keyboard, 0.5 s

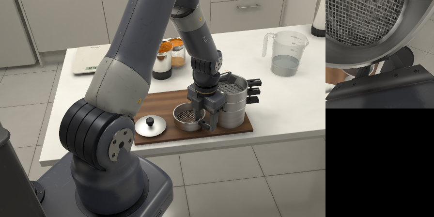R 89 710 783, 0 100 0, 66 0 -75, 56. Base. Camera 769, -4 64 77, 100 6 0

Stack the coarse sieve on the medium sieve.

> f10
